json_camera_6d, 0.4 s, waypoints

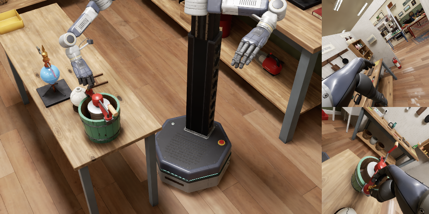R -359 -114 2058, 2 70 71, 60 57 -57, 17, tips 15 31 124, 23 63 125, 6 63 125, -10 40 66, -22 39 59. L 297 -165 1526, -28 89 37, 57 -16 81, 96, tips 15 12 123, 21 -106 124, 4 -106 125, -13 -107 122, -28 -104 102. Base. Camera 1606, -2 -71 -71
{"right": {"position": [-0.359, -0.114, 2.058], "rotation": [0.803, -0.435, 0.408, 0.596, 0.565, -0.571], "gripper": 0.017, "thumb": [0.015, 0.031, 0.124], "index": [0.023, 0.063, 0.125], "middle": [0.006, 0.063, 0.125], "ring": [-0.010, 0.040, 0.066], "little": [-0.022, 0.039, 0.059]}, "left": {"position": [0.297, -0.165, 1.526], "rotation": [-0.775, -0.434, 0.459, 0.568, -0.162, 0.807], "gripper": 0.096, "thumb": [0.015, 0.012, 0.123], "index": [0.021, -0.106, 0.124], "middle": [0.004, -0.106, 0.125], "ring": [-0.013, -0.107, 0.122], "little": [-0.028, -0.104, 0.102]}, "base": [0.000, 0.000, 0.000]}

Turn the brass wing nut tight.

{"right": {"position": [-0.359, -0.101, 2.070], "rotation": [0.576, -0.589, 0.567, 0.817, 0.397, -0.418], "gripper": 0.017, "thumb": [0.016, 0.032, 0.124], "index": [0.023, 0.063, 0.125], "middle": [0.007, 0.063, 0.125], "ring": [-0.010, 0.040, 0.066], "little": [-0.021, 0.039, 0.059]}, "left": {"position": [0.297, -0.165, 1.526], "rotation": [-0.775, -0.435, 0.458, 0.568, -0.163, 0.807], "gripper": 0.096, "thumb": [0.015, 0.012, 0.123], "index": [0.021, -0.106, 0.124], "middle": [0.004, -0.106, 0.125], "ring": [-0.013, -0.107, 0.122], "little": [-0.028, -0.104, 0.102]}, "base": [0.000, 0.000, 0.000]}
